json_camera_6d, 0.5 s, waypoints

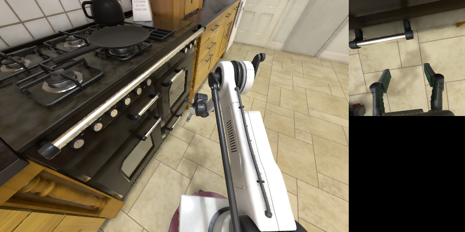R 131 9 1114, -22 52 82, 49 -67 56, 80. Base. Head 5 50. Camera 1187, 0 -64 -77
{"arm": {"position": [0.131, 0.009, 1.114], "rotation": [-0.843, -0.526, 0.110, 0.491, -0.671, 0.556], "gripper": 0.080}, "base": [0.000, 0.000, 0.000], "head": [0.087, 0.872]}

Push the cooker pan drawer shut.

{"arm": {"position": [0.141, 0.004, 1.097], "rotation": [-0.843, -0.526, 0.113, 0.492, -0.667, 0.559], "gripper": 0.101}, "base": [0.000, 0.000, 0.001], "head": [0.087, 0.872]}
